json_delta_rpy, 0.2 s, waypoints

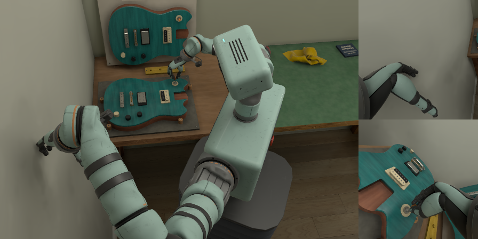R 406 -469 88, 0 0 -100, 86 52 0, 2, tips 13 31 104, 18 46 105, 4 46 106. L 347 342 544, 0 0 -100, -100 0 0, 81, tips 13 10 103, 18 -89 104, 4 -90 105. Base. Camera -67 665 1223, 24 -60 -76, -92 -39 2

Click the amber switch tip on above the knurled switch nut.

{"right": {"position": {"x": -0.3, "y": 0.1, "z": -0.6}, "grip": 0.00, "thumb": {"thumb_x": 0.0, "thumb_y": 12.0, "thumb_z": -4.0}, "index": {"index_x": -1.0, "index_y": -7.0, "index_z": -3.0}, "middle": {"middle_x": 0.0, "middle_y": -5.0, "middle_z": -3.0}}, "left": {"position": {"x": 0.1, "y": 0.5, "z": -0.2}, "middle": {"middle_x": -0.2, "middle_y": 0.1, "middle_z": -0.2}}, "base": {"forward": 0.2, "left": 0.1, "turn_left": 0.0}}
